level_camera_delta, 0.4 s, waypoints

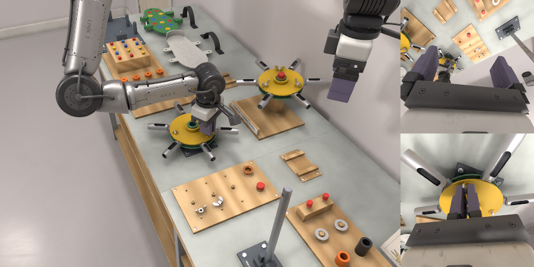R 24 686 758, 0 100 0, -56 0 -83, 7. L 281 382 567, 0 100 0, -37 0 -93, 94. Base. Camera 756, 0 68 73, 100 0 0

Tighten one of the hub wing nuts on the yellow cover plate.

R501500496500520499503 L500500499500500500500 B500500500
